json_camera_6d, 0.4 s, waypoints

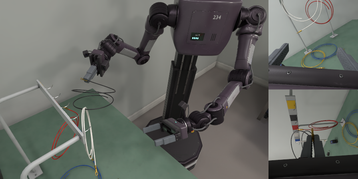R -186 -43 704, -32 72 -61, -3 64 77, 4. L 64 173 663, -94 22 -25, -29 -14 95, 110. Camera 741, 2 -79 -61
{"right": {"position": [-0.186, -0.043, 0.704], "rotation": [-0.948, -0.260, 0.183, -0.028, 0.640, 0.768], "gripper": 0.004}, "left": {"position": [0.064, 0.173, 0.663], "rotation": [-0.177, -0.965, -0.194, -0.287, -0.138, 0.948], "gripper": 0.110}}

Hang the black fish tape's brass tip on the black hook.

{"right": {"position": [-0.146, -0.070, 0.708], "rotation": [-0.995, -0.034, 0.093, 0.036, 0.751, 0.659], "gripper": 0.000}, "left": {"position": [0.065, 0.173, 0.663], "rotation": [-0.177, -0.965, -0.194, -0.288, -0.138, 0.948], "gripper": 0.110}}
